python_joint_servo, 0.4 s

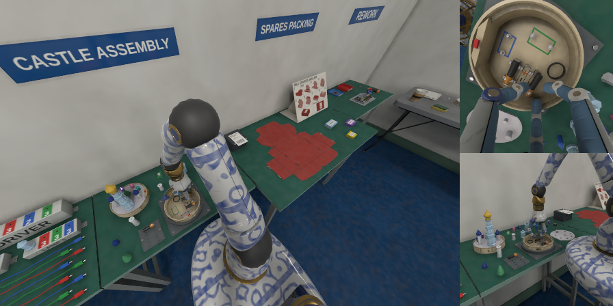R joints -6 27 7 122 -5 31 15, 435 81 50, 0 1 -100, 100 2 0, 27, tips 0 -22 147, 18 11 147, -18 11 147. Torso joints 516. Base. Camera 5 106 740, 56 -39 -73, -57 -82 0
arm.servo_j([-0.101, 0.475, 0.122, 2.127, -0.091, 0.544, 0.268])
arm.gripper.move(0.027)
arm.move_thumb(0.000, -0.022, 0.147)
arm.move_index(0.018, 0.011, 0.147)
arm.move_middle(-0.018, 0.011, 0.147)
torso.move(0.516)
base.move(0.000, 0.000, 0.000)

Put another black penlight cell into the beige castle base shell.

arm.servo_j([-0.100, 0.470, 0.122, 2.133, -0.090, 0.545, 0.267])
arm.gripper.move(0.021)
arm.move_thumb(0.000, -0.017, 0.147)
arm.move_index(0.015, 0.009, 0.147)
arm.move_middle(-0.016, 0.009, 0.147)
